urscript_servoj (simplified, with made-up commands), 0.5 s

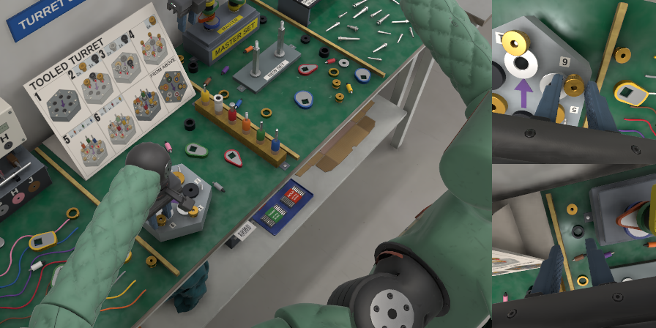R joints 100 24 -95 76 -88 84 -135, 956 -49 170, 17 2 -99, 13 -99 0, 29. L joints 112 71 -113 131 94 -84 -118, 570 343 82, 0 0 -100, -6 100 0, 29. Torso joints 454. Base. Camera -23 643 1198, 42 -40 -82, -67 -74 2
right: servoj([1.7417, 0.4145, -1.6532, 1.3241, -1.5401, 1.4649, -2.3614])
right: rq_move(188)
left: servoj([1.9536, 1.2423, -1.9680, 2.2863, 1.6332, -1.4612, -2.0616])
left: rq_move(189)
set_torso([0.454])
set_base([0.000, 0.000, 0.0000])

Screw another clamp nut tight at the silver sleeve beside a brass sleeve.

right: servoj([1.6763, 0.3860, -1.6780, 1.2647, -1.5857, 1.3996, -2.3702])
left: servoj([1.9767, 1.2361, -1.9911, 2.2844, 1.6424, -1.4586, -0.9524])
set_torso([0.452])
set_base([0.000, 0.000, 0.0001])
